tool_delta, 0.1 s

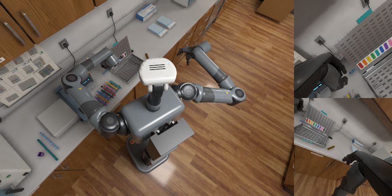R 323 873 778, 0 100 0, -52 0 85, 96, tips 17 -13 122, 29 106 123, 6 107 125, -18 107 121. L -277 976 748, -4 100 3, 79 5 -62, 8, tips 18 -36 121, 25 -60 123, 6 -61 123, -13 -40 64. Base. Camera 1121, 4 90 44, 100 -4 0

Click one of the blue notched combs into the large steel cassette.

R500500500 L496482524501500499514t499509502i500495501m500495502r500500503
